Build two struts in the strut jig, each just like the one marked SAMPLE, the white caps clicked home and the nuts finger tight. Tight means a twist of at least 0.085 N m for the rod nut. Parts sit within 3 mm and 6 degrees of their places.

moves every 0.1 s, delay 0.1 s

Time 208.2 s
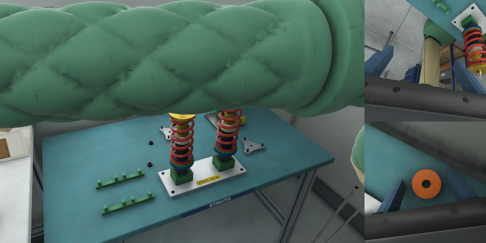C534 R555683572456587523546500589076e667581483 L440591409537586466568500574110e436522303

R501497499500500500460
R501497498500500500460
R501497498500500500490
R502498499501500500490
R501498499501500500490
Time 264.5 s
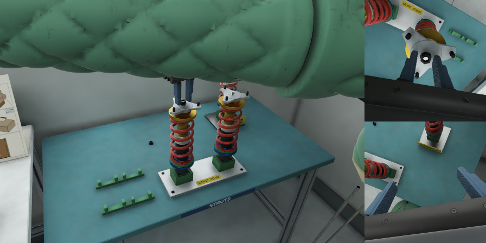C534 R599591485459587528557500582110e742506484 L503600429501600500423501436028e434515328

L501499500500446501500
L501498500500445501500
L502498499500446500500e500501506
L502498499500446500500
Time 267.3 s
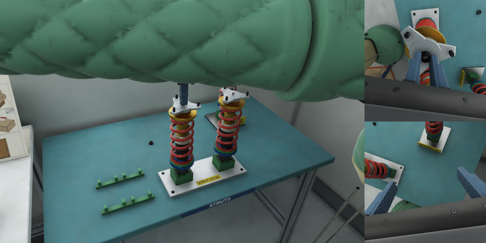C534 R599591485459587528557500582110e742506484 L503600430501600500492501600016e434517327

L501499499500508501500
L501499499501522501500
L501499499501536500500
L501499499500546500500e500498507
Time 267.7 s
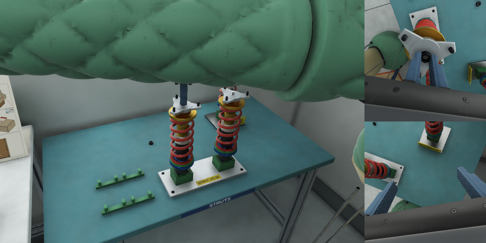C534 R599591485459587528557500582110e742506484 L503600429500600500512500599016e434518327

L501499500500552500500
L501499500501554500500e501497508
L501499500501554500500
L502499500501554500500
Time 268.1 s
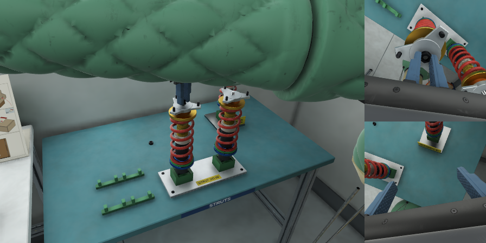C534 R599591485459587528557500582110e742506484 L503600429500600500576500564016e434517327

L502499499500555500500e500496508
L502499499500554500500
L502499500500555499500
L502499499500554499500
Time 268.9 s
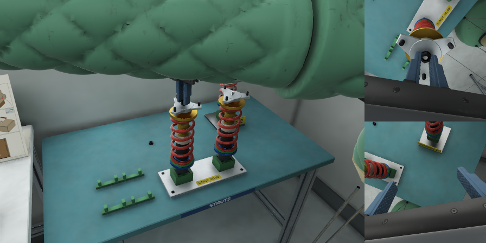C534 R599591485459587528557500582110e742506484 L503600430501600500556499417016e434516328

L502499499501554500500e500496506
L501499499500553500500
L501499499500554500500
L502499499501555500500
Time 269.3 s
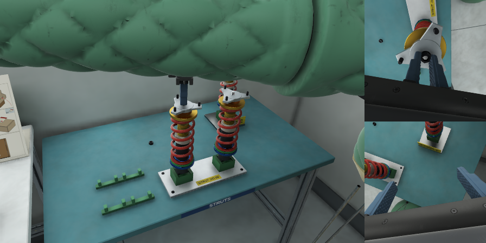C534 R599591485459587528557500582110e742506484 L503600430501600499481499402016e434515328

L502499499501555500500e500499505
L502499499501554500500
L502499499500555500500e500498507
L502499499500555499500
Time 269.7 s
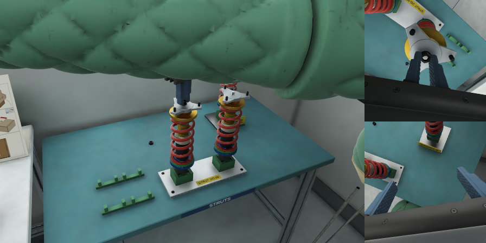C534 R599591484459587528557500582110e742506484 L503601430500600500423500436016e434516328

L502499499500555499500e500495507
L502499499501554499500
L502499499501550500500
L502499498500543500500
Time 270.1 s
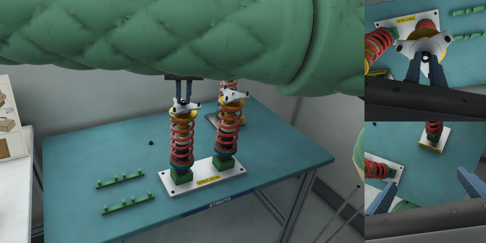C534 R599591485459587528557500582110e742506484 L503601430500600500400500510016e434514328

L502499499500530500500
L501499499500514499500
hold
L502499499500500500500
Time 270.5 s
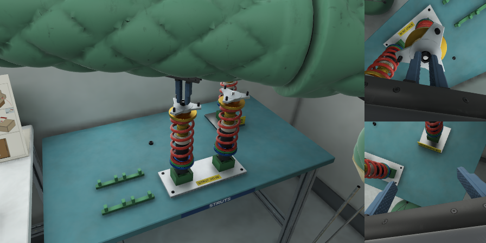C534 R599591485459587528557500582110e742506484 L503601430501600500410501544016e434515328

hold
L501499499500500500515
L501499499500500500512
hold
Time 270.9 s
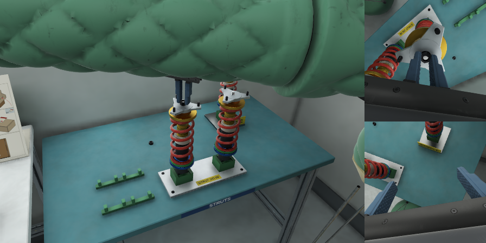C534 R599591485459587528557500582110e742506484 L503601430501600500410501544016e434515328

hold
L501498499500492500500e500496506
L501498499500478500500
L502498499500464500500
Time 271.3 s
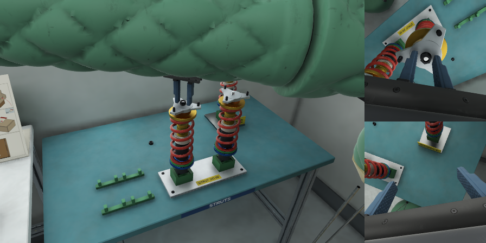C534 R599591485459587528557500582110e742506484 L503601430501600500407501536028e434515328

L502498499500454500500e500499506
L501498499500449500500
L501498500500446501500
L501499499499445501500e500501508
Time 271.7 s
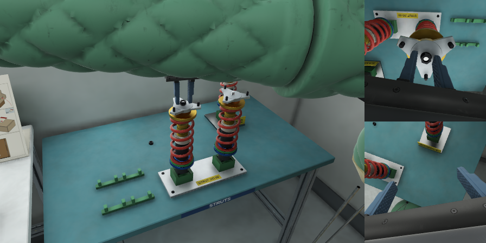C534 R599591485459587528557500582110e742506484 L503601429501600500405501470028e434515328

L502498499499446500500
L501498500500446500500e500499506
L501498499500445500500
L501499499500446500500
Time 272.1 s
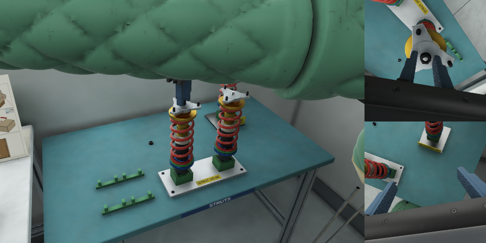C534 R599591485459587528557500582110e742506484 L503601430501600500454500411028e434516328

L502499499499446500500e500499508
L502498500499446501500
L502498500500446501500
L501499499500446500500e501500507
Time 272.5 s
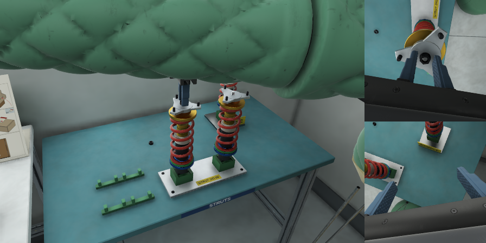C534 R599591485459587528557500582110e742506484 L503601430500600500530499405028e434516328

L501499499500445500500
L501498499500445500500
L502499498500446500500e500501505
L501498499499446500500
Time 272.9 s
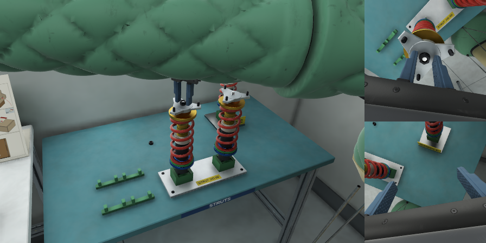C534 R599591485459587528557500582110e742506484 L503601430501600500589499454028e434517328

L501498500499446500500
L502498500500447500500e500500506
L502499499500445501500
L501498499500446500500e501500507
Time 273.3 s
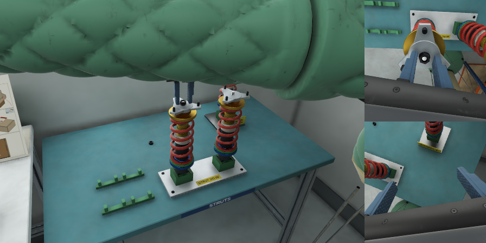C534 R599591485459587528557500582110e742506484 L503601430501600500595499530028e434517328

L501498499500445500500
L501498499500445500500
L502499499499446500500e499499506
L501499499500450500500
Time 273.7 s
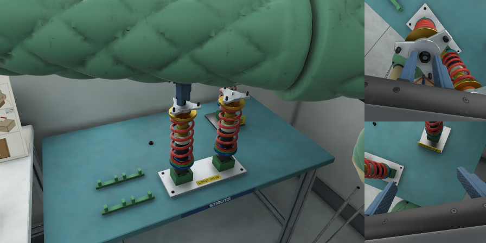C534 R599591485459587528557500582110e742506484 L503601429501600500546500589028e434518327

L501498500500457501500
L502499499500470500500
L502498499500485500500
hold
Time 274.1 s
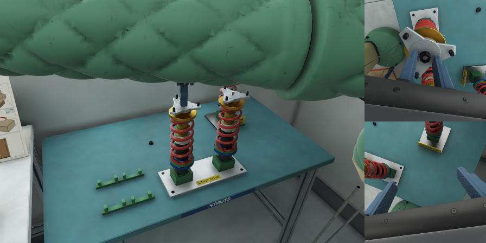C534 R599591485459587528557500582110e742506484 L503601430501600500494500600028e434518327

hold
hold
L501499499500500500472
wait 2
L502498500
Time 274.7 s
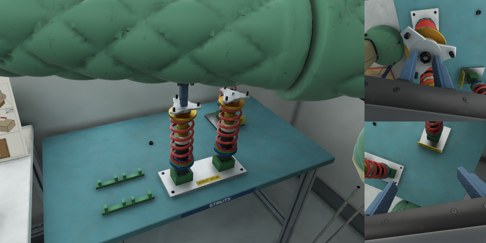C534 R599591485459587528557500582110e742506484 L503601429501600500492500600025e434518327

hold
hold
L501498499500508500500e500497506
L502498499500522500500
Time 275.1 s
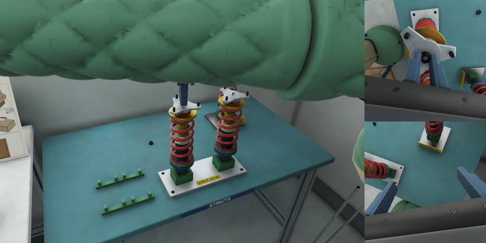C534 R599591485459587528557500582110e742506484 L503601430501600500492500600016e434518327

L502498499500536500500
L502498499501546500500e500496506
L501498499501551500500
L501498500500553500500
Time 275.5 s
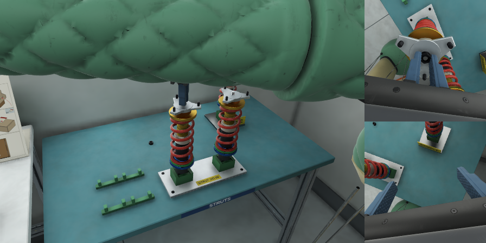C534 R599591485459587528557500582110e742506484 L503601429501600500538500592016e434517328

L502498500500555500500
L502498500501554500500e500497506
L502498499501555500500
L501498500501555499500
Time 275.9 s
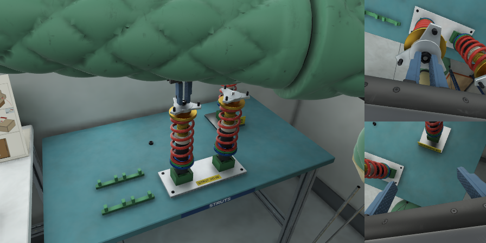C534 R599591485459587528557500582110e742506484 L503601429500600500592500540016e434517328

L501498500500555499500e500499506
L502498499500555500500
L502498499501555500500
L502498499501554500500e500496505
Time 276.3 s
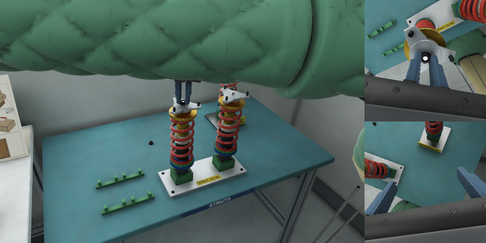C534 R599591485459587528557500582110e742506484 L503601429500600499592499462016e434516328

L502498499500554499500
L502498500500554500500
L502498499500555500500
L502498499501555499500e500496505
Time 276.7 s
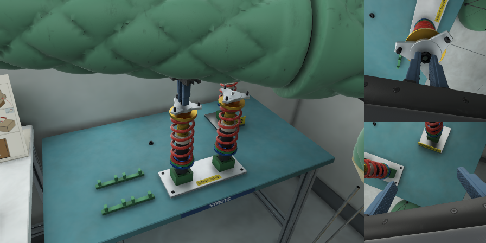C534 R599591485459587528557500582110e742506484 L503601430500600499530499405016e434516328

L502498499501555499500
L501498499501555500500
L501498499500555500500
L502498499500555500500e500498507
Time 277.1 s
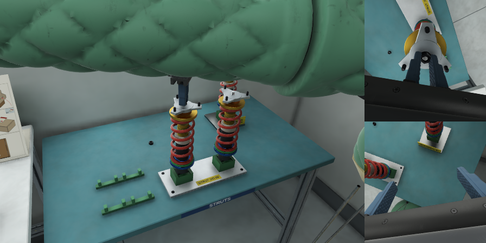C534 R599591485459587528557500582110e742506484 L503601430501600500462500407016e434515328

L502498499501554500500
L502498499501555500500e500498505
L502498499501555499500
L502498500500554499500e500495508
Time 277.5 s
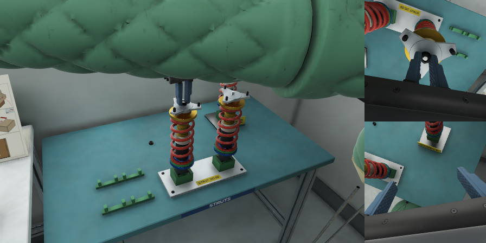C534 R599591485459587528557500582110e742506484 L503601429500600500404500471016e434515328

L502498499500551500500
L502498499500543500500
L502498499500530499500
hold
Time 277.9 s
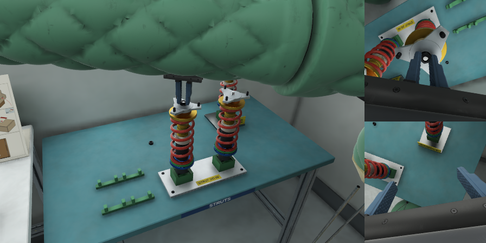C534 R599591485459587528557500582110e742506484 L503601430500600500405500533016e434515329

L501498499501504500500
hold
L502498499500500500500
L502498499500499500515
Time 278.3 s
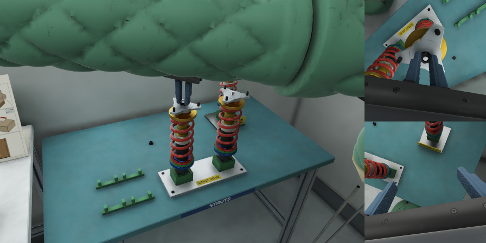C534 R599591485459587528557500582110e742506484 L503601430500600500410500544016e434515328

L502498499500499500512
hold
hold
L501498499500496500500
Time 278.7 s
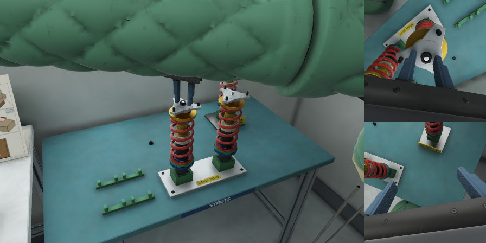C534 R599591485459587528557500582110e742506484 L503601429500600500410500543030e434515328

L501499499500483500500
L501499500500469500500e500498507
L501498500500457500500
L501497499500449500500
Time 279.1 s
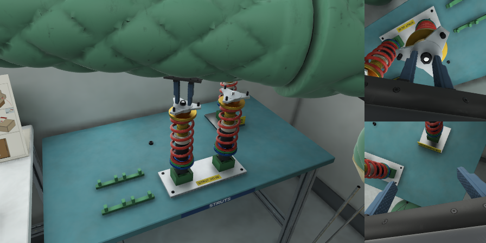C534 R599591485459587528557500582110e742506484 L503601429501600500402501521028e434515328

L502499498499446500500e500501506
L502499499499445500500
L501498500500446501500e500498508
L501498499500445501500
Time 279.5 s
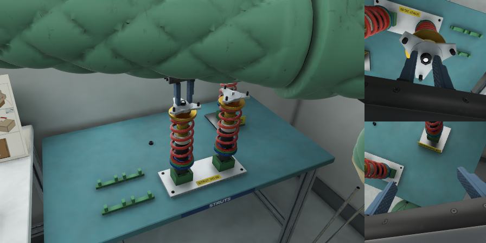C534 R599591485459587528557500582110e742506484 L503601430501600500420501441028e434516328

L501498499500445500500
L501499499499446500500e500500507
L501498499499447500500
L502498500500445501500
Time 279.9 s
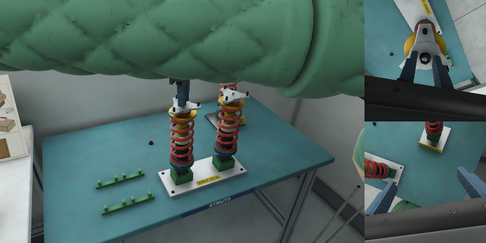C534 R599591484459587528557500582110e742506484 L503601430501600500485500401028e434516328

L502499499500445501500e500499507
L502499499500445500500
L501498499500446500500
L501498499499447500500e500500507
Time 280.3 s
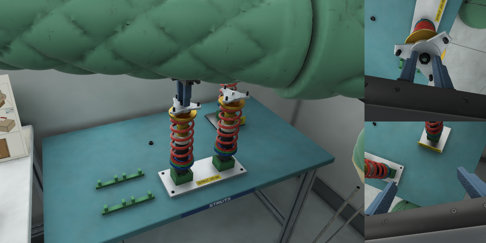C534 R599591485459587528557500582110e742506484 L503601429501600500560500420028e434517327

L501498500499446500500
L502498500500446500500e500498507
L502499499500445500500
L501499499500446500500
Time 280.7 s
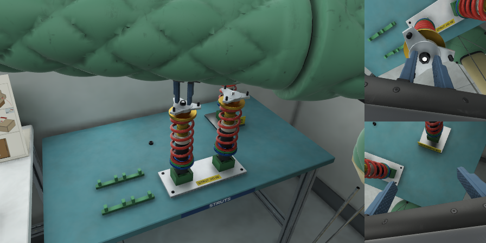C534 R599591485459587528557500582110e742506484 L503601430501600500597499477028e434517328

L501499499500446500500e501500508
L501498499500446500500
L502498499499446500500
L502499499499447500500
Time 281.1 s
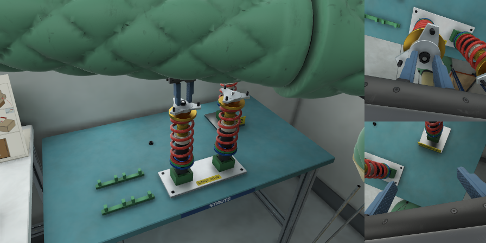C534 R599591485459587528557500582110e742505484 L503601430501600500585499553028e434517328

L502498500500445501500e500500507
L501498499500448501500
L501498499500455500500
L501498499500466500500e500499506
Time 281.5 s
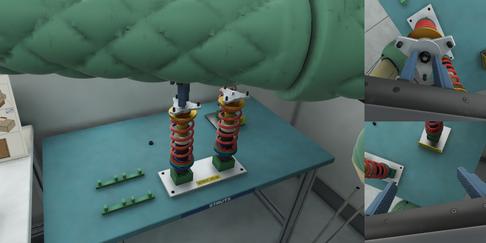C534 R599591485459587528557500582110e742506484 L503601430500600500524500597028e434518328

L501499499500482500500
L501498499500494500500
L502499499
hold
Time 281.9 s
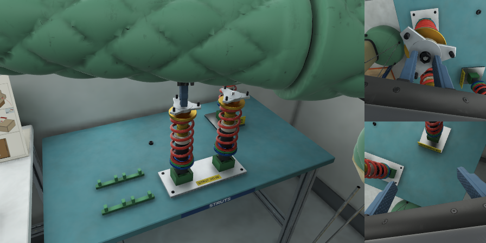C534 R599591485459587528557500582110e742506484 L503601429501600500492500600028e434518327

L502498500500500500472
L501498499
hold
hold
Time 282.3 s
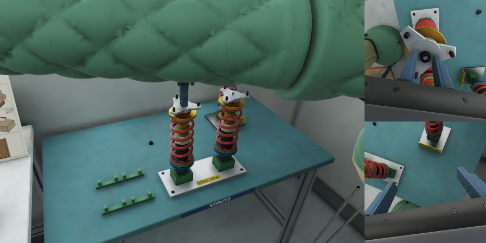C534 R599591485459587528557500582110e742506484 L503601430501600500492500600018e434518328

hold
hold
L501499499500504500500
L501499499500517500500
L501499499500530500500
